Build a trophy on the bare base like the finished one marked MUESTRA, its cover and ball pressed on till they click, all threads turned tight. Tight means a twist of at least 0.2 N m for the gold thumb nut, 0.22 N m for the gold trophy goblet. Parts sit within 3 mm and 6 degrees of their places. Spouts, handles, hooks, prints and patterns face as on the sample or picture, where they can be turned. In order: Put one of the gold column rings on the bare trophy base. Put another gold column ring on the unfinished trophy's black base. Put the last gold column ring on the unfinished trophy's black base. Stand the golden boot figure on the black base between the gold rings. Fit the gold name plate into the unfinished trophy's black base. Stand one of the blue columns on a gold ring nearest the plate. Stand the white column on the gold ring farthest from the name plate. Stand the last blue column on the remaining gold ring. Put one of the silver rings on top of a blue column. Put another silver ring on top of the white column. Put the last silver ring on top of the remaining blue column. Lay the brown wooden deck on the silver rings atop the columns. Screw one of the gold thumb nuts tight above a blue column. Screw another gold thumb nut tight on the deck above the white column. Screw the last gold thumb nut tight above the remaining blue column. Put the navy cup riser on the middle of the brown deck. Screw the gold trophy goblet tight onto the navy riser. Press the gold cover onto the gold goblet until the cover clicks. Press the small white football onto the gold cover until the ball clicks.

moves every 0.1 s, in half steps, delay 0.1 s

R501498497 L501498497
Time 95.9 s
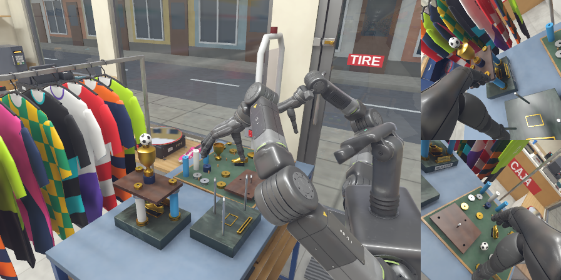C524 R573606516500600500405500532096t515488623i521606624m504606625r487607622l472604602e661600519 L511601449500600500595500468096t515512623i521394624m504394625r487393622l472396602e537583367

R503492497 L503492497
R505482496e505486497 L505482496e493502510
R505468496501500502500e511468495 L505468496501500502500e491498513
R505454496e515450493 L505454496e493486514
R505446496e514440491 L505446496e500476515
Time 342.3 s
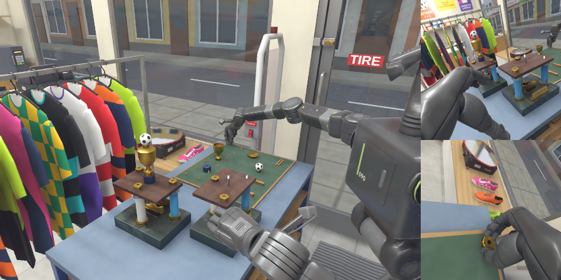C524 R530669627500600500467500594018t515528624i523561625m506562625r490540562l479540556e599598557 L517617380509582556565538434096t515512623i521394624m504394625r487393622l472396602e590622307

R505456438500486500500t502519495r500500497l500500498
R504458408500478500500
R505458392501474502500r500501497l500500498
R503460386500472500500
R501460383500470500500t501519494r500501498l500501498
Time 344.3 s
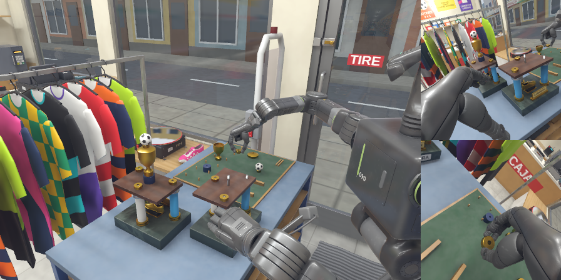C524 R532633524499600500406499533018t515528624i523561625m505562625r490543556l478541551e619590563 L518617380509582556565538434096t515512623i521394624m504394625r487393622l472396602e590622307

R503464386499472498500e440466486
R503464386500472500500
R503464386498472501500
R503462386498472501500
R503462386499472498500
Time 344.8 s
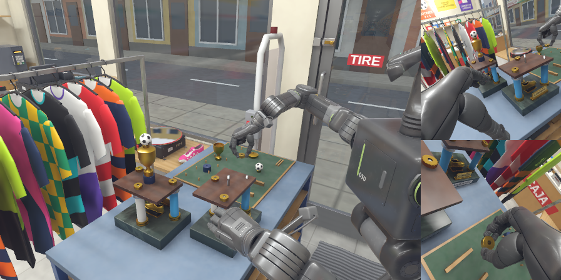C524 R532625496499600500401499510018t515528624i523561625m505562625r490543556l478541551e604582558 L517617380509582556565538434096t515512623i521394624m504394625r487393622l472396602e590622307

R502462385500470500500e425450457
R502462385498470501500e431450455
R502466389498472501500e433454450
R503476397500474500500e434466447
R502492420500480500500e449476455
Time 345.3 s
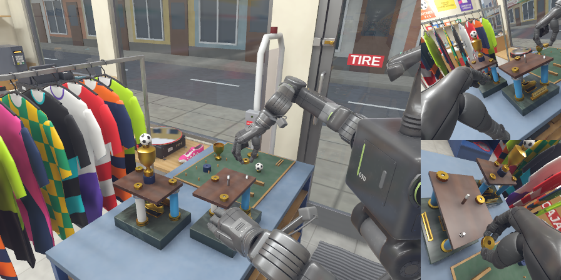C524 R532617469500600501401500486018t515528624i523561625m505562625r490543556l478541551e586571547 L517617380509582556565538434096t515512623i521394624m504394625r487393622l472396602e590622307

R503514450498488501500
R502520481
hold
R502502504
hold
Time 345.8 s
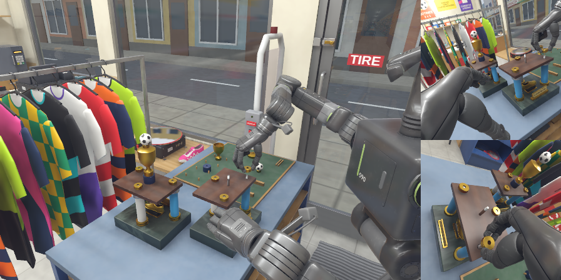C524 R532620463499600500402499481018t515528624i523561625m505562625r490543556l478541551e582570543 L517617380509582556565538434096t515512623i521394624m504394625r487393622l472396602e590622307

hold
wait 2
R503498503
hold
R503498503
Rt500519494m500491497
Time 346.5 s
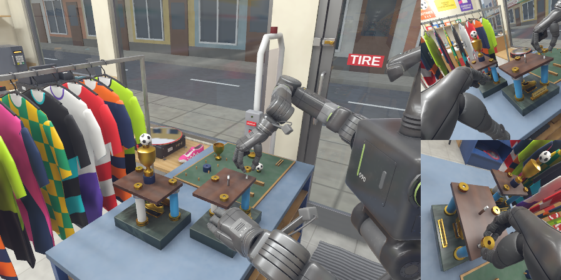C524 R533620463499600500402499481018t515528624i523561625m505562625r490543556l478541551e582571543 L517617380509582556565538434096t515512623i521394624m504394625r487393622l472396602e590622307

hold
hold
R503506501
R503512501502500499500
R503516501
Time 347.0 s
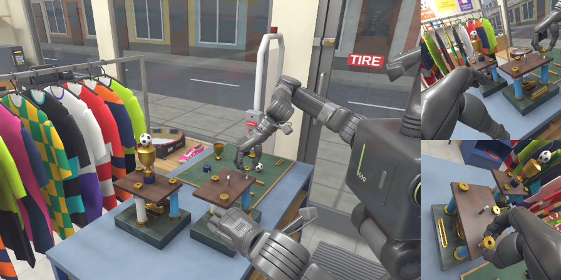C524 R533621463500600500402500481018t513528624i523561625m506562626r490543556l478541551e582571543 L517617380509582556565538434096t515512623i521394624m504394625r487393622l472396602e590622307

R500514500
R500514500
R502512499
R503510501t503519494i499491497m500489495
R503508501500502500500
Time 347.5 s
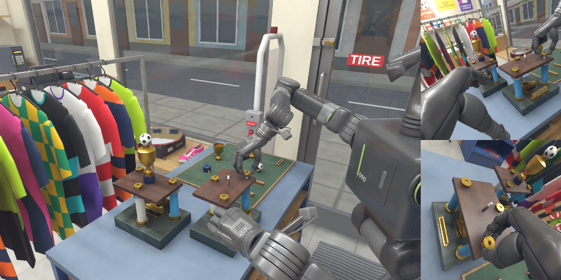C524 R532625463500600501402500481018t513528624i524561625m506562626r490543556l478541551e581573543 L517617380509582556565538434096t515512623i521394624m504394625r487393622l472396602e590622307

R501504502500516500500
R501500502500530500500
R501500502500540500500
R503500501500542500500e474478468
R503500501500542500500
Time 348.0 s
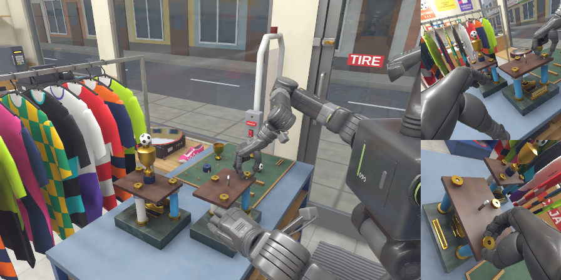C524 R532625463500600500400500504018t514528624i524560625m506562625r490543556l478541551e577570539 L517617380509582556565538434096t515512623i521394624m504394625r487393622l472396602e590622307

R503500501500542500500
R503500501500542500500
R503500501500538500500t504519494m500490496
R503500501500526500500
hold
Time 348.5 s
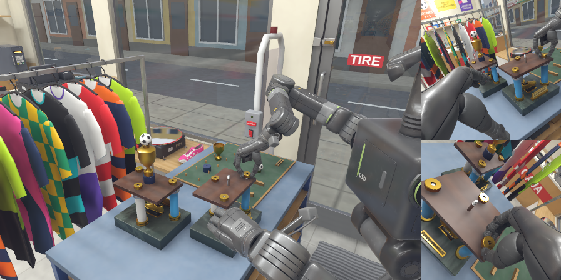C524 R532625463500600500406500535018t514528624i524560625m507562625r490543556l478541551e571567531 L517617380509582556565538434096t515512623i521394624m504394625r487393622l472396602e590622307

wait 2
Rt502510498i499496499m499495498
Rt499500500i500499500m500499500
Rt500499500i500501500m500501500
R501500502t500499500i500502500m500501500
R493500508t500498500i500502500m500502500
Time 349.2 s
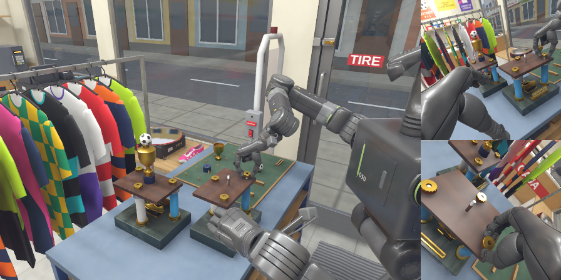C524 R532626463500600500407500536022t514526624i524562625m506564626r490543556l478541551e571567531 L517617380509582556565538434096t515512623i521394624m504394625r487393622l472396602e590622307

R483498510t500498500i500503500m500503500
R478498499t501493500i500510500m500509500r500498504l500500502
R474498486t501495499l500499503
R469498486r500498507l501498506
R467498495r500500504
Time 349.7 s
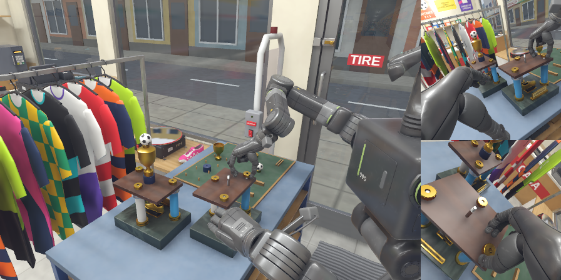C524 R527626461500600500407500536043t515514624i524572626m506573626r490541560l478540555e569568529 L518617380509582556565538434096t515512623i521394624m504394625r487393622l472396602e590622307

R474498514t501503500r500500504l500500503e505500506
R483498530t500504500l500500502e516498519
R499498540t498505500r500500502
R512498545t494505500i499501500
R527500538r500499501l501500501
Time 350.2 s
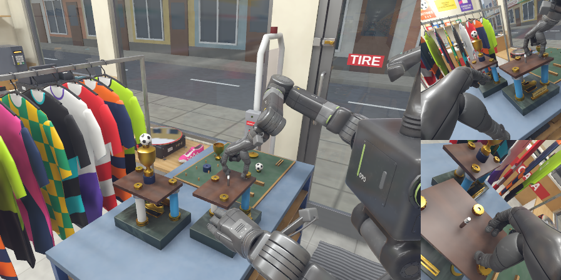C524 R523625466500600500407500536036t526523624i524573626m506573626r490541565l478539559e572568533 L517617379509582556565538434096t515512623i521394624m504394625r487393622l472396602e590622307

R537502532t487498500
R542504509t487492501
R537502490t491489501
R522498472t498493501
R507498464t503499501
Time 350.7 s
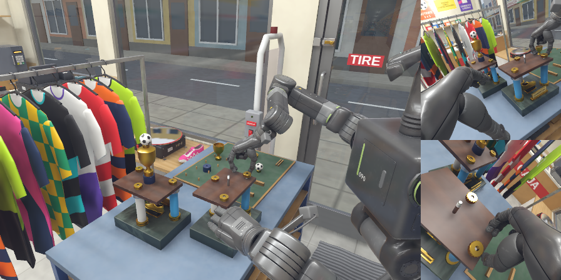C524 R530626468500600500407500536040t510519624i523574626m506573626r490540566l479539559e574568535 L518617380509582556565538434096t515512623i521394624m504394625r487393622l472396602e590622307

R492500464t505502500
R482500471t505503500
R473498484t505505500
R468496497t505507500
R470496516t504509499
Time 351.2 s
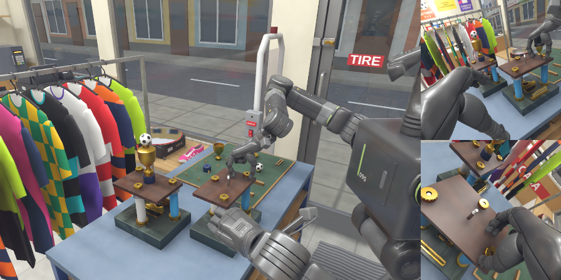C524 R526626461500600500407500536043t516515625i523574626m506573626r490540566l479539559e569568529 L518617380509582556565538434096t515512623i521394624m504394625r487393622l472396602e590622307

R479498530t501509499
R494500540t499508499e522502529
R509498542t496506499
R526498537t493502499
R536500525t492497500
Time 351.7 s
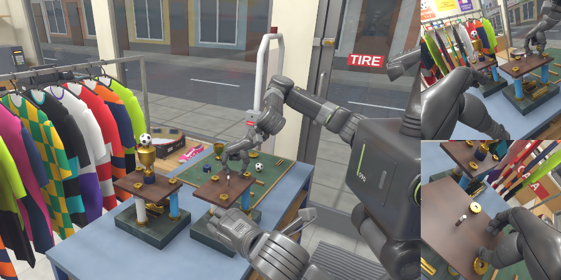C524 R524625468500600500407500536029t520530623i523574626m506573626r490540566l479539559e573569534 L517617380509582556565538434096t515512623i521394624m504394625r487393622l472396602e590622307

R539500508t493493501
R533500489t495490502
R521500473t498490502
R508498465t501495501
R492498464t503496501
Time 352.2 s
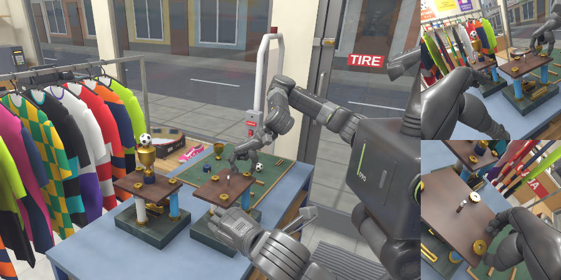C524 R530626466500600500407500536039t510519624i523574626m506573626r490540566l479539559e572568533 L518617380509582556565538434096t515512623i521394624m504394625r487393622l472396602e590622307

R481498469t505499500
R472498482t506502500
R468498497t507506500e494498492
R472498515t505508499e505500506
R481498531t501508499e515500517
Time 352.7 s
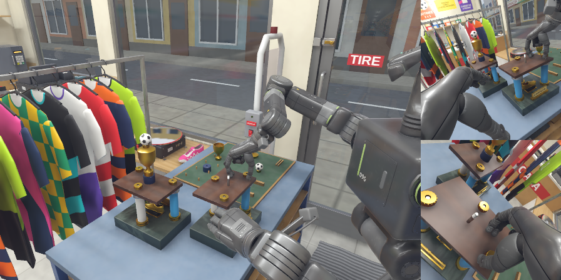C524 R524626462500600500407500536042t518517625i523574626m506573626r490540566l479539559e569568529 L517617380509582556565538434096t515512623i521394624m504394625r487393622l472396602e590622307

R496498539
R511498543t496504500
R526500537t492501500
R535502528t491496500
R539502508t491492501
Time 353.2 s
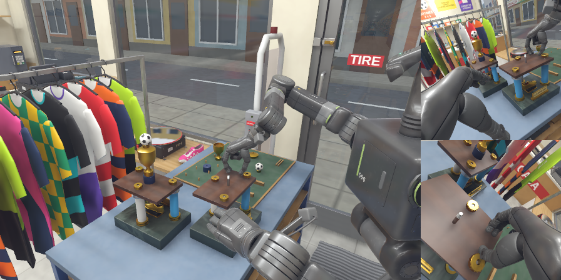C524 R525626469500600500407500536029t517530623i523574626m506573626r490540566l479539559e574569535 L517617380509582556565538434096t515512623i521394624m504394625r487393622l472396602e590622307

R534500489t494490501
R522498472t497491501
R508498465t501497501
R492500464t504499501
R480500472t505501500
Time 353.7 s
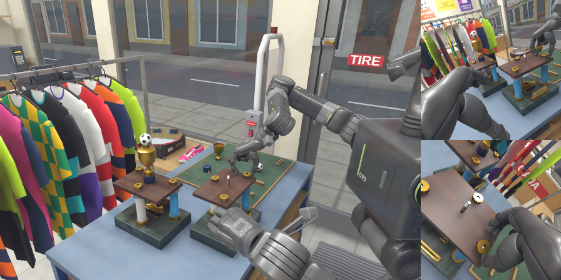C524 R530626464500600500407500536042t510517625i523574626m506573626r490540566l479539559e571568532 L517617380509582556565538434096t515512623i521394624m504394625r487393622l472396602e590622307

R472498482t507503500
R468498497t506506500
R472498515t504508499
R480498529t501509499
R496498539t499506499e522502529
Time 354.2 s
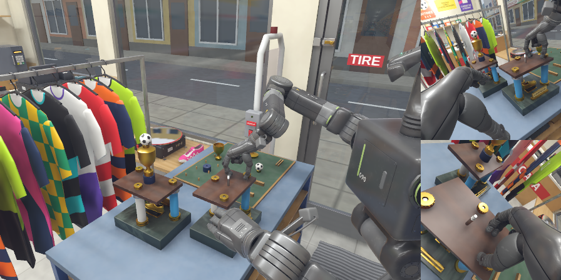C524 R523626463500600500407500536039t520519624i523574626m506573626r490540566l479539559e570569530 L517617380509582556565538434096t515512623i521394624m504394625r487393622l472396602e590622307

R509498542t496505499e527502534
R524500537t493502500e526504532
R534502526t491497501e521504526
R539502508t492493501e511498510
R535500490t494490502
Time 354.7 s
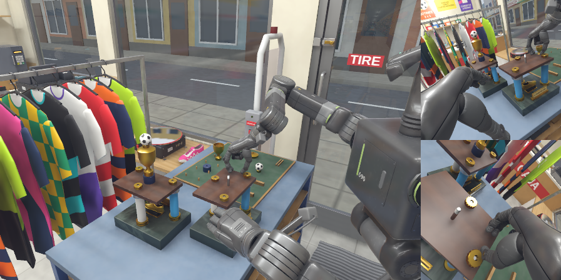C524 R527626470500600500407500536030t514528623i523574626m506573626r490540566l479539559e575569536 L517617380509582556565538434096t515512623i521394624m504394625r487393622l472396602e590622307

R523500474t497490501
R507498464t501496501
R492498464t503498500
R482498471t505500500
R472498482t507503500
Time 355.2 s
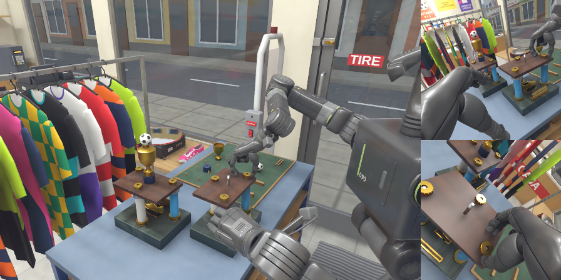C524 R529626463500600500407500536044t511514625i523574626m506573626r490540566l479539559e570568530 L518617380509582556565538434096t515512623i521394624m504394625r487393622l472396602e590622307

R468498497t507506500
R470498516t504508500
R480498529t502509499
R496498539t499507499
R510498541t496505499
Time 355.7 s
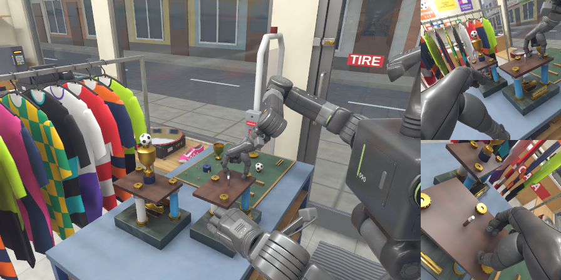C524 R523626465500600500407500536036t523522624i523574626m506573626r490540566l479539559e571569531 L517617380509582556565538434096t515512623i521394624m504394625r487393622l472396602e590622307

R524498537t492502500
R534500526t490497500e523498525
R539502508t491492501e511494510
R535502490t494490501e500490496
R523500474t498490501
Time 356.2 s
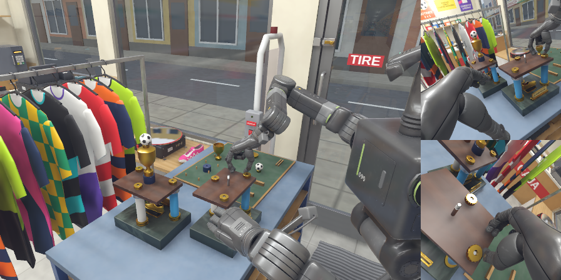C524 R529626469500600500407500536035t512523624i523574626m506573626r490540566l479539559e574569536 L518617380509582556565538434096t515512623i521394624m504394625r487393622l472396602e590622307

R511498466t502496501
R513496470t504499501
R520498482
R519498493t503502500
hold
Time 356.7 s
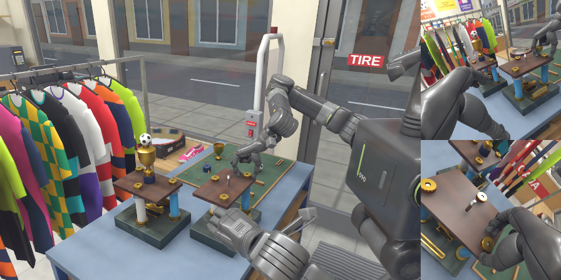C524 R533626463500600500407500536039t515519625i523574626m506573626r490540566l479539559e571567531 L517617380509582556565538434096t515512623i521394624m504394625r487393622l472396602e590622307

hold
hold
hold
R490498507
R480500509
R473500499
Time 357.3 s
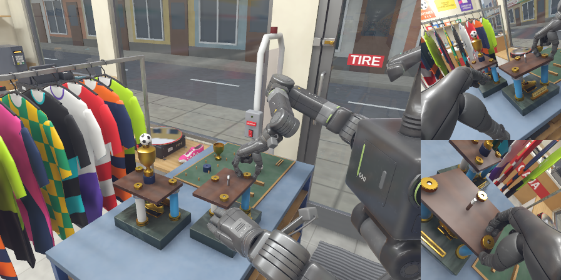C524 R532626463500600500407500536038t515520625i523574626m506573626r490540566l479539559e571568532 L517617380509582556565538434096t515512623i521394624m504394625r487393622l472396602e590622307

R474500486
R471498485t501504500
R468498497t502507500
R471498513t501509499
R480498529t500510499
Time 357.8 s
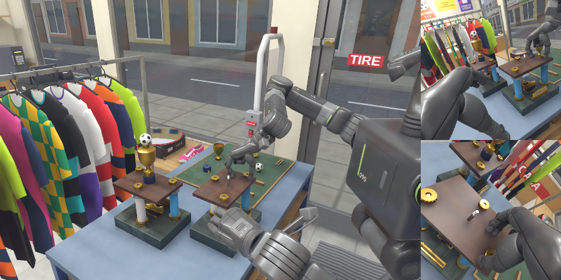C524 R525626461500600500407500536043t517515625i523574626m506573626r490540566l479539559e569568529 L517617380509582556565538434096t515512623i521394624m504394625r487393622l472396602e590622307

R494498540t498509499
R509498544t495506499
R526500537t493502499e526502532
R535500523t493497500e522496523
R537500505t495494501
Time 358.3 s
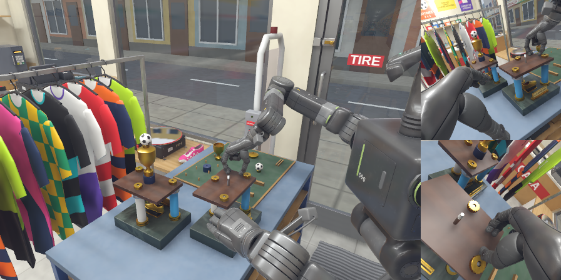C524 R525626469500600500407500536030t516529623i523574626m506573626r490540566l479539559e574569536 L517617380509582556565538434096t515512623i521394624m504394625r487393622l472396602e590622307

R530498488t498494501
R517498475t500495501
R505498467t502497500
R492500464t504497500
R483498464t507499501
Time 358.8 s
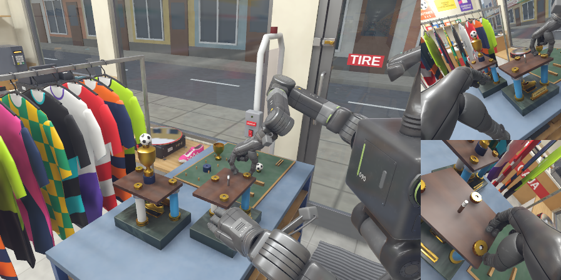C524 R530626466500600500407500536039t508519624i523574626m506573626r490540566l479539559e571568532 L517617380509582556565538434096t515512623i521394624m504394625r487393622l472396602e590622307

R473498475t509502501
R465498492t509507500
R467500515t506508499
R479500532t502507499
R497498541e523502531
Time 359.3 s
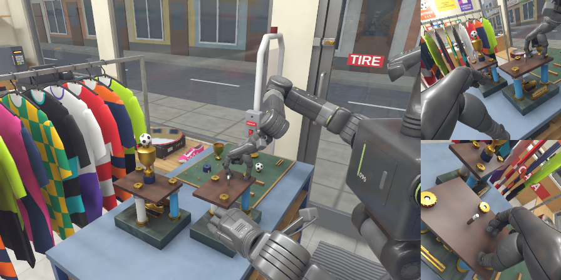C524 R523627463500600500407500536038t519520624i523574626m506573626r490540566l479539559e570569530 L517617379509582556565538434096t515512623i521394624m504394625r487393622l472396602e590622307

R511498543t497502500e528504536
R526498541t494500500e532500536
R535500532t492496501
R540500510t493494501
R536498488t496495501
